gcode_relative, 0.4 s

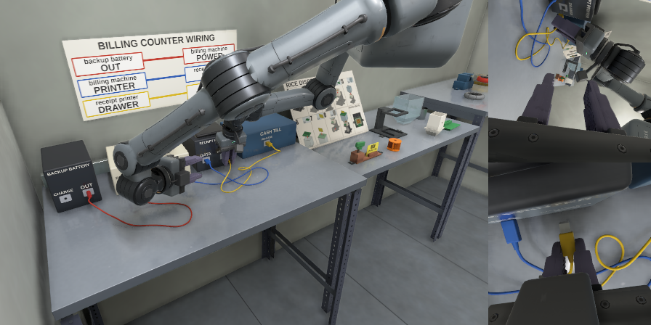R 442 -123 49, 17 -24 -96, -81 -59 0, 16. L 491 108 143, -40 -89 -22, -5 -22 97, 40. Base. Camera 250 851 560, 12 -88 -46, -99 -13 -1

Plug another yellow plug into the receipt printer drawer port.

T1 G91 G1 X2.9 Y-13.3 Z-3.0 A0.2 B-0.1 C-0.2 S0.0
